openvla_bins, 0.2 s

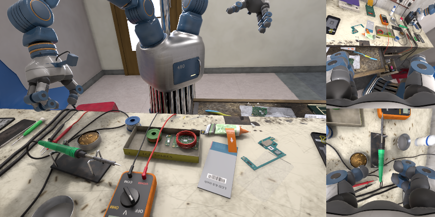R -263 -15 453, 24 96 14, -35 23 -91, 43, tips 0 -34 108, 15 32 109, -15 32 109. L 324 -347 665, -49 83 -27, -87 -48 9, 115, tips 0 72 116, 15 -71 117, -15 -71 117. Camera 449, -8 -84 -53

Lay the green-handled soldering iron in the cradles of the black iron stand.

done
